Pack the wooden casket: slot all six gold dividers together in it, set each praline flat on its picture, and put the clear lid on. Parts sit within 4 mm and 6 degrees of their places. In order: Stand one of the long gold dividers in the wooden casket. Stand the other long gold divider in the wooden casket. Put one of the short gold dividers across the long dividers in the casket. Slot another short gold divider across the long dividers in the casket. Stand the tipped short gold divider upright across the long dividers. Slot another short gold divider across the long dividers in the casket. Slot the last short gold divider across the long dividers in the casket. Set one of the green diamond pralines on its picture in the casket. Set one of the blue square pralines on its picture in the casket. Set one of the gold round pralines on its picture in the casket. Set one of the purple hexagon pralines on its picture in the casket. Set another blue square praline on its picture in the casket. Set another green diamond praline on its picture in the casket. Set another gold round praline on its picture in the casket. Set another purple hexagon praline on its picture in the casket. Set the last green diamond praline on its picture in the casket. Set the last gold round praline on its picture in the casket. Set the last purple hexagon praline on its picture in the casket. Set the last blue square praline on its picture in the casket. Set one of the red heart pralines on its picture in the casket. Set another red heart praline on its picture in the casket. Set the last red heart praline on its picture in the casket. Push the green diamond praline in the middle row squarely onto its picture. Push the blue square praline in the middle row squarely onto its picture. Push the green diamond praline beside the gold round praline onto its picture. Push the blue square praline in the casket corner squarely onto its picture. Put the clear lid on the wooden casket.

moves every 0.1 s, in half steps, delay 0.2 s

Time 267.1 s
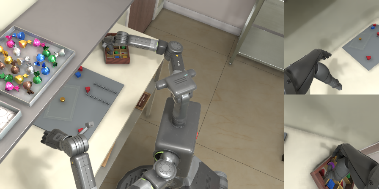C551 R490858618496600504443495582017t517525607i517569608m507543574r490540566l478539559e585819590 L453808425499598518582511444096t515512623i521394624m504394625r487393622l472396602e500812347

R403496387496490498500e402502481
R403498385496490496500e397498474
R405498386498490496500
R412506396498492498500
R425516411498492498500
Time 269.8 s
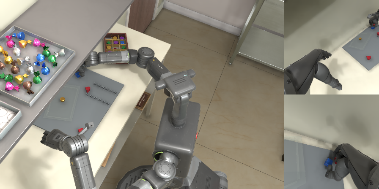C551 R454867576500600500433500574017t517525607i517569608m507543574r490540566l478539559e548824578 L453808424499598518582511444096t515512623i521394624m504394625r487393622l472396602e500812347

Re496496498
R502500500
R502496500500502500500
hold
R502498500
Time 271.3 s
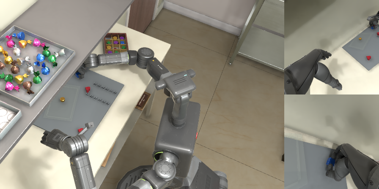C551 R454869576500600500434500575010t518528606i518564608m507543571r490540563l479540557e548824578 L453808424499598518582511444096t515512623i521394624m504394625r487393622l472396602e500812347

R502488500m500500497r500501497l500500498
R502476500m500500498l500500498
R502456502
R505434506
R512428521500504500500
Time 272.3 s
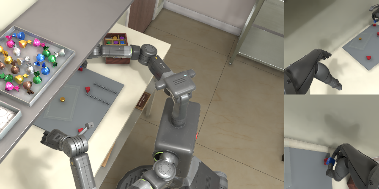C551 R460854589499600502440498580010t518529606i518564608m507543567r490541560l478540554e553819581 L453808424499598518582511444096t515512623i521394624m504394625r487393622l472396602e500812347

R554498609504522504500
R554498609506524501500
R554498607506524501500
R554496609506524501500
R554496607504522504500
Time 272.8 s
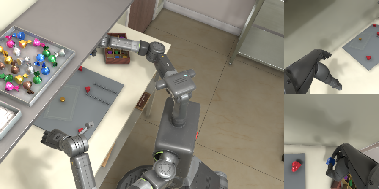C551 R473854616498600506458494590010t518529606i518564608m507543567r490541560l478540554e563819586 L453808425499598518582511444096t515512623i521394624m504394625r487393622l472396602e500812347

R554496609506524503500e519494506
R554498607506524501500
R554496607506524501500
R552504602506522501500
R547514594506520501500
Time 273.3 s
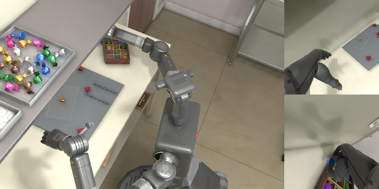C551 R487854646498599511478489597010t518529606i518564608m507543567r490541560l478540554e567818587 L453808425499598518582511444096t515512623i521394624m504394625r487393622l472396602e500812347

R537522573506516499500
R525520548504510500500
R512514525
R507504509502502502500
hold
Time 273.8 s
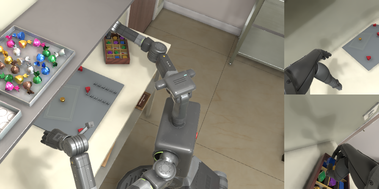C551 R494859660499599513488487598010t518529606i518564608m507543567r490541560l478540554e564820586 L453808425499598518582511444096t515512623i521394624m504394625r487393622l472396602e500812347

hold
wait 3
R500496496
hold
hold
hold
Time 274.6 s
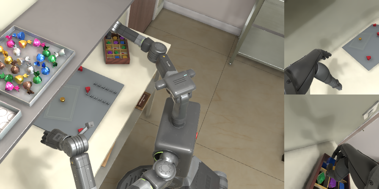C551 R494859661498599514488486598010t518529606i518564608m507543567r490541560l478540554e564820586 L453808425499598518582511444096t515512623i521394624m504394625r487393622l472396602e500812347

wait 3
R502504496500508500500
R504514498500514500500
R504522498500512500500
R502520498500506500500
R502514498
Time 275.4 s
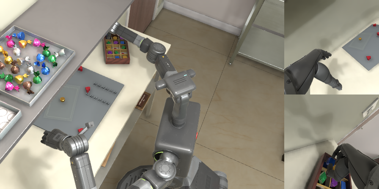C551 R494862661499599514494486599010t518529606i518564608m507543567r490541560l478540554e563821585 L453808425499598518582511444096t515512623i521394624m504394625r487393622l472396602e500812347

R502508498
hold
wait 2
Ri500498499
Rt500500501i500499500
Rt500499500i500501500
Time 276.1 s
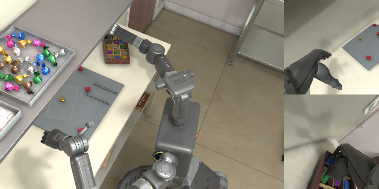C551 R494865661499599514495486599010t518529606i518564608m507543567r490541560l478540554e562822585 L453808425499598518582511444096t515512623i521394624m504394625r487393622l472396602e500812347

Rt500498500i500502500
Rt500497501i500503500
Rt500497500i500504500m500500501r500500501l500500501
Rt499499500m500500504r500500502l500499502
Rm500500505r500500503l500499504
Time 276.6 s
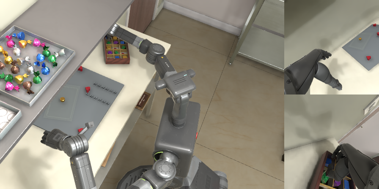C551 R494865661499599514495486599013t518526607i518566608m507543567r490541560l478540554e562822585 L453808425499598518582511444096t515512623i521394624m504394625r487393622l472396602e500812347

Rm500500505r500501503l501499504
Rr500501503l501500503
Rm500500502r500500502
R502494498r500500502l500500501
R502490498498500500500r500499501
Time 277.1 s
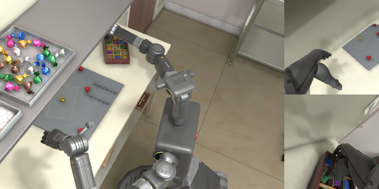C551 R494865661499599514495486599015t517526607i518569608m507543573r490542564l479539559e562822585 L453808425499598518582511444096t515512623i521394624m504394625r487393622l472396602e500812347

R502484498494500499500r500499501
R500476500490500499500r500499501
R500466500484500500500
R500462500482500500500
R502468500486500499500
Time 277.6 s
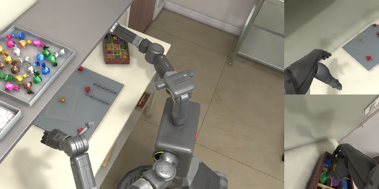C551 R494862661500600509495491599015t517526607i518569608m507543574r490540566l478539559e558819584 L453808425499598518582511444096t515512623i521394624m504394625r487393622l472396602e500812347

R502480498492500499500
hold
hold
hold
hold
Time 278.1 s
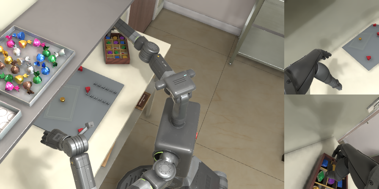C551 R494857660500600500495500600015t517526607i518569608m507543574r490540566l478539559e552815581 L453808425499598518582511444096t515512623i521394624m504394625r487393622l472396602e500812347

hold
Rt500499501i499501502
R502496498t501494508i498508510
Rt500481516i497522516
Rt500471516i499530514
Rt499470509i500524506
Rt498479501i501512500
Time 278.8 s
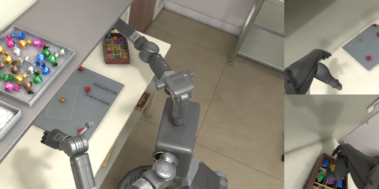C551 R494857661500600500495500600043t517509622i514590625m507543574r490540566l478539559e552815581 L453808425499598518582511444096t515512623i521394624m504394625r487393622l472396602e500812347

Ri500506498
hold
hold
Ri500503499
R499492492500498500500t500505501i500494501
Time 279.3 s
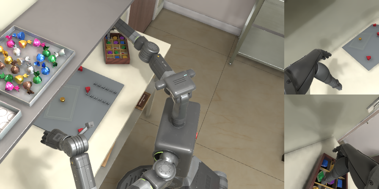C551 R494857661500600500495500600070t515488623i515604624m507543574r490540566l478539559e552815581 L453808425499598518582511444096t515512623i521394624m504394625r487393622l472396602e500812347

R494486480500494500500t500510501i500488501
R482480461500484500500t500513501i500488501e536498517
R468478437500470502500t500513500i500493499
R455480410500458502500t499512500i500492499
R445488389500450500500t499512500i500489500
R438494379500446500500t500513500i500488500
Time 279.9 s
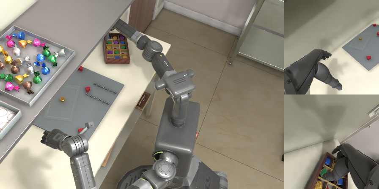C551 R489854652500600500481500598049t515503624i515591625m507543574r490540566l478539559e562816585 L453808425499598518582511444096t515512623i521394624m504394625r487393622l472396602e500812347

R434496374500442500500t500511500i500488500
R436496375500442502500t500510500i500495500e506506501
R434496374500442502500t500502500i500495500e494500499
R434498374500442502500t500502500i500496500
R434500374500442500500t500499500i500498500
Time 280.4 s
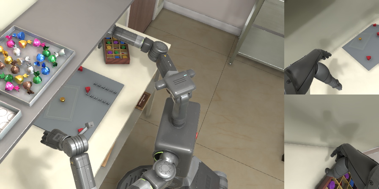C551 R474853623500600501439499579025t515520624i515575625m507543574r490540566l478539559e566818586 L453808425499598518582511444096t515512623i521394624m504394625r487393622l472396602e500812347

R439506381498446500500t501505499i501494499m500500499r500500499l501500499
R448518396498452502500t500502500i500499500m500500501r500500501l501500500
R460524421500464502500t500503500i500497500m499500500r500500499
R475524444500474502500t500504499i500496499m500500498r500501498l500501498
R487514471500486500500t500499500i500501500m500501500r500500501l500500501
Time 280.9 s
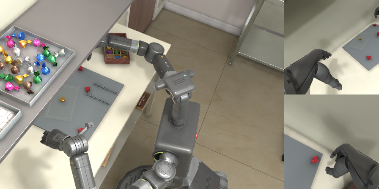C551 R459856595499600501411498545020t515522624i515570625m507543574r490540566l479539559e559821584 L453808424499598518582511444096t515512623i521394624m504394625r487393622l472396602e500812347

R495506488t500499500m500500501r500500501l500500501
R500500496
R502498500
hold
hold
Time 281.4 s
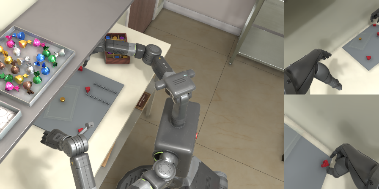C551 R456859589499600501407498537020t515522624i515571625m506543574r490540566l479539560e557822583 L453808425499598518582511444096t515512623i521394624m504394625r487393622l472396602e500812347

hold
R502498502
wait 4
R502496500
hold
hold
R502508500500498502500
R504520498
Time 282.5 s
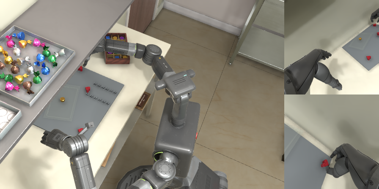C551 R456859590499600501407498537020t515522624i515571625m506543574r490540566l479539560e558822583 L453808425499598518582511444096t515512623i521394624m504394625r487393622l472396602e500812347

R504528498e506506501
R502526498498498500500e504504500
R502520498
R502514498
hold
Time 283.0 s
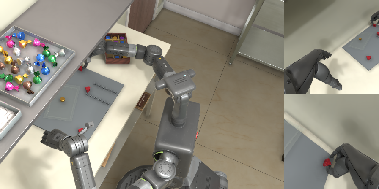C551 R456865590498600500406498535020t515522624i515571625m506543574r490540566l479539560e559824583 L453808425499598518582511444096t515512623i521394624m504394625r487393622l472396602e500812347

hold
R502498500
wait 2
Rt500504500i500496500
hold
Rt500504500i500496500
Rt500504500i500495500
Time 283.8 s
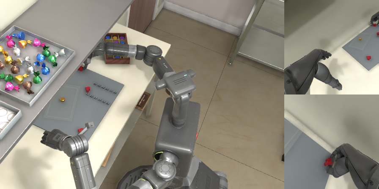C551 R456866590498600500406498535015t515525624i516568625m506543574r490540566l479539560e559824583 L453808425499598518582511444096t515512623i521394624m504394625r487393622l472396602e500812347

hold
Rt500499500i499500500
Rt500503499i500496499m500500499r500500499l500500499
Rt500504499m500500497r500500497l500500497
Rt501506499i501494499
Rt500505499m500500497r500500497
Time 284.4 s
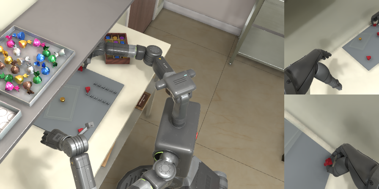C551 R456866590498600500406498535013t515527624i515566625m506543573r490540565l479539559e559824583 L453808425499598518582511444096t515512623i521394624m504394625r487393622l472396602e500812347

Rm500500497r500500497l501501498
Rt500505499m500500497l501501498
R502490498m500500497r500501498
R502476498r500501498l500501498
R502456500t500506499i500495499m500501498
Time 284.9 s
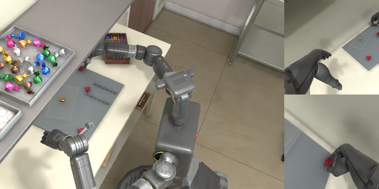C551 R456865590498600500406498535012t515527624i516566626m506543569r490540561l479540555e559824583 L453808425499598518582511444096t515512623i521394624m504394625r487393622l472396602e500812347

R504436502500502502500
R517436508500508500500
R532448517500514500500
R551470529500524500500
R568484542500532500500
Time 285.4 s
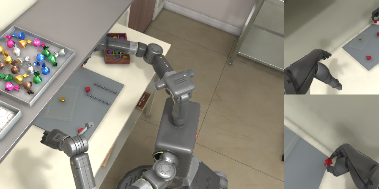C551 R459853591498600500408498539012t515528624i515566626m506544567r490541560l479541554e560820584 L453808424499598518582511444096t515512623i521394624m504394625r487393622l472396602e500812347

R581496549500538500500
R587498552500542498500
R587498552500542498500
R585498552500542498500
R587500552500542500500
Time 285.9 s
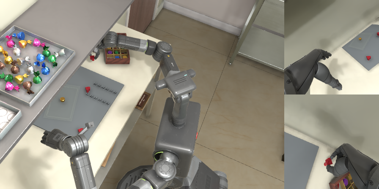C551 R478852603498600501425498566012t515528624i515566626m506544567r490541559l479541554e575819589 L453808425499598518582511444096t515512623i521394624m504394625r487393622l472396602e500812347

R585498552500542500500
R587498552500542500500
R585498552500540498500
R587498552500542498500
R587498552500542500500
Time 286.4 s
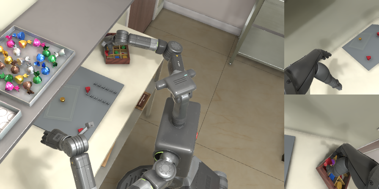C551 R499852616498600501453498588012t515528624i515566626m506544567r490541559l479541554e590818590 L453808425499598518582511444096t515512623i521394624m504394625r487393622l472396602e500812347

R581502549500540500500
R574510543500536500500
R557516533500528498500
R540518522500518498500
R523512512500510498500
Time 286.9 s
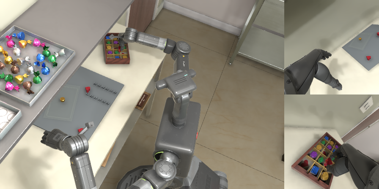C551 R517854628499600502483498599012t515528624i515566626m506544567r490541559l479541554e600817590 L453808425499598518582511444096t515512623i521394624m504394625r487393622l472396602e500812347

hold
hold
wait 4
R500498496
hold
hold
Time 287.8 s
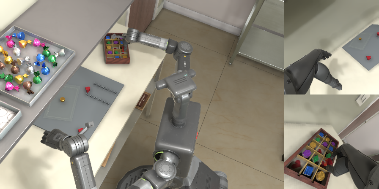C551 R520856630500600501488498599012t515528624i515566626m506544567r490541559l479541554e601817590 L453808425499598518582511444096t515512623i521394624m504394625r487393622l472396602e500812347

R500496498
hold
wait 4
R502506498
R504516498502500502500
R504524498
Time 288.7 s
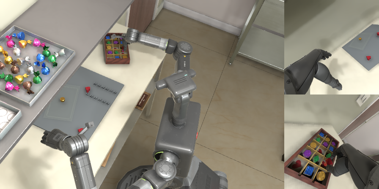C551 R520856630500600501488498599012t515528624i515566626m506544567r490541559l479541554e601817590 L453808425499598518582511444096t515512623i521394624m504394625r487393622l472396602e500812347

R502522498i501494498
R502516498
R500508498500498500500
R502502498
R502500498
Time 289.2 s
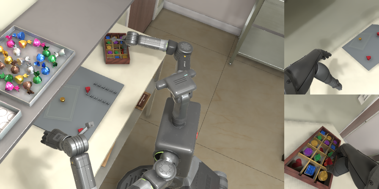C551 R520861630499600502488498599012t515528624i515565625m506544567r490541559l479541554e602817589 L453808425499598518582511444096t515512623i521394624m504394625r487393622l472396602e500812347

hold
hold
hold
Rt500504499i500496499
Rt500501500i500499500
Rt500499500i500501500
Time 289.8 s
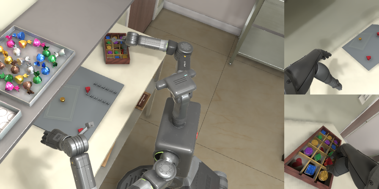C551 R520862629499600502487498599012t515528624i515565625m506544567r490541559l479541554e602817589 L453808425499598518582511444096t515512623i521394624m504394625r487393622l472396602e500812347

Rt500498500i500501500
Rt500498500i500502500
Rt500497500i500502500
hold
hold
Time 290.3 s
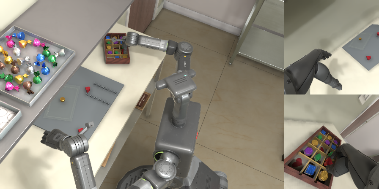C551 R520862630499600502487498599015t515526624i515568625m506544567r490541559l479541554e602817589 L453808425499598518582511444096t515512623i521394624m504394625r487393622l472396602e500812347

hold
Rt500498500
Rt500497500
R502496498
R500492498t500499500m500500501r500500501l500500501
R500482496m500500502r500500502
R497470490500496500500r500499503l500500502
R491456471500486500500i500501500m500500502r500498503
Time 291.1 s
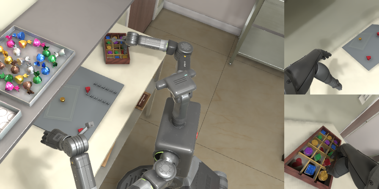C551 R520861629499600502487498599019t515523624i515569625m506544567r490541560l478541554e602817589 L453808425499598518582511444096t515512623i521394624m504394625r487393622l472396602e500812347

R483448445500472500500m500500502r500499503l500500502
R474458416502458500500m500500502
R466476391500444500500m500500502r500500502l500500502
R458490373500436500500m500500502
R453496366500430500500m500500502r500500502l501498503
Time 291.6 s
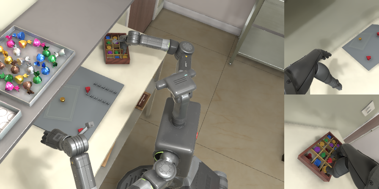C551 R515852615499600503461497592019t515523624i515570625m507544570r490540564l478541557e604816589 L453808425499598518582511444096t515512623i521394624m504394625r487393622l472396602e500812347

R453498364500430500500m500500502
R453498364500430500500m500500502
R453498364498430500500e469502507
R453498366498430500500m500500502e458500506
R453498364498428500500e444500503
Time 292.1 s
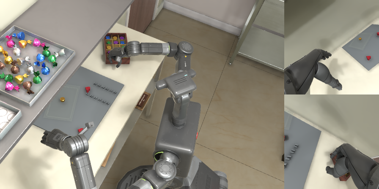C551 R503852582498600502417497555019t515523624i515570625m507544573r491540566l479539560e600817590 L453808425499598518582511444096t515512623i521394624m504394625r487393622l472396602e500812347

R455500366500430500500
R453498364500430500500
R453498364500430500500
R453498366498430500500
R455498368498432500500e404506485
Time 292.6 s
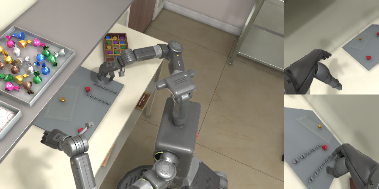C551 R492852548498600501400498497019t515523624i515570625m507544574r491540566l479539560e583818590 L453808425499598518582511444096t515512623i521394624m504394625r487393622l472396602e500812347

R455498368500432500500
R455498366500430502500
R455498366500430500500
R455498366498430500500
R455500366500430500500e381506429
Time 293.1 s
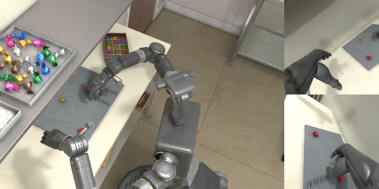C551 R480852516498600500419498442019t515523624i515570625m507544574r491540566l479539560e556821583 L453808424499598518582511444096t515512623i521394624m504394625r487393622l472396602e500812347

R455504368500430502500e386508418
R461516383500438502500e402514415
R467528401498448500500e422522419
R477530428498462500500
R486524455498476502500
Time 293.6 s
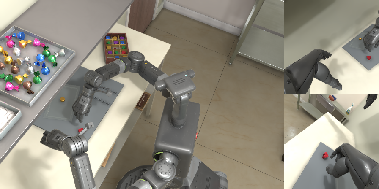C551 R469856483500600498464498407019t515523624i515570625m507544574r491540566l479539560e530823563 L453808424499598518582511444096t515512623i521394624m504394625r487393622l472396602e500812347

R496514482500488502500
R500504496
R502498502
hold
hold
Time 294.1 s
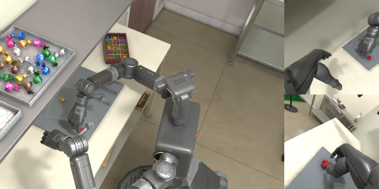C551 R467859479499600499472498404019t515523624i515570625m507544574r491540566l479539560e525826557 L453808424499598518582511444096t515512623i521394624m504394625r487393622l472396602e500812347

hold
hold
R505498506
hold
hold
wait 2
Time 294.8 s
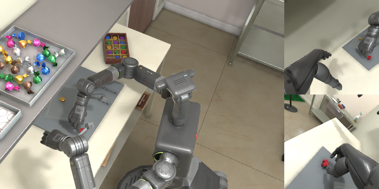C551 R467859479499600499472498404019t515523624i515570625m507544574r491540566l479539560e526826558 L453808424499598518582511444096t515512623i521394624m504394625r487393622l472396602e500812347

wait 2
R502510500
R504520500
R504528500
R502526502498500500500
R502520502
R502512502
hold
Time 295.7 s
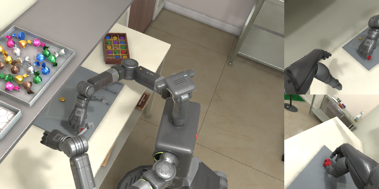C551 R468864479499600498472498404019t515523624i515570625m507544574r491540566l479539560e527829558 L453808424499598518582511444096t515512623i521394624m504394625r487393622l472396602e500812347

R502500502
hold
hold
Rt500504500i500495500
R502498500
hold
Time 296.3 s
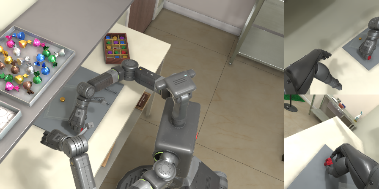C551 R468866479499600498472498404018t515524624i515570625m507544574r491540566l479539560e527830558 L453808424499598518582511444096t515512623i521394624m504394625r487393622l472396602e500812347

Rt500503500i500495500
Rt500502500i500497499m500500499r500501499l500500499
Rt501503500i501496499m500500497r500500498l500500498
Rt501505499i501495499r500500497l500500497
Rm500500497r500500497
Rm500500497l500501498
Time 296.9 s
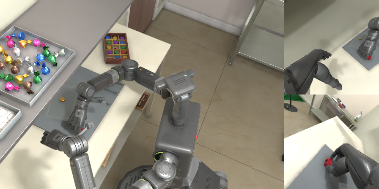C551 R467866479499600498472498404014t515526624i515565625m507544573r491540565l479539559e527830558 L453808424499598518582511444096t515512623i521394624m504394625r487393622l472396602e500812347

Rt500504499m500500497r499501498l500501498
R502490502
R502476502
R502456504
R505436506
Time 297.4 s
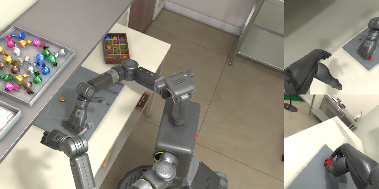C551 R467865479499600498472498404013t515527624i516565626m507544569r490541562l479540556e526829558 L453808424499598518582511444096t515512623i521394624m504394625r487393622l472396602e500812347

R507430515500506500500
R511442533500516500500e517464527
R515464555500526500500
R519482573500534500500
R524494580500540500500
